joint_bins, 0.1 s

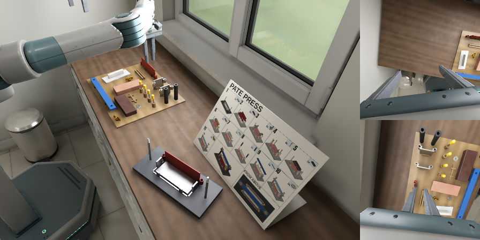R joints 101 34 -105 79 -80 83 -32, 710 -249 142, 0 0 -100, -97 26 0, 24. L joints 110 37 -96 81 105 -98 45, 676 258 292, 0 0 -100, 0 -100 0, 128. Torso joints 662. Base. Camera -72 -1119 795, 56 48 -68, 65 -76 0

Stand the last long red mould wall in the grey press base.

125 119 128 117 127 127 128 48 128 128 128 128 128 128 128 255 128 128 128 128
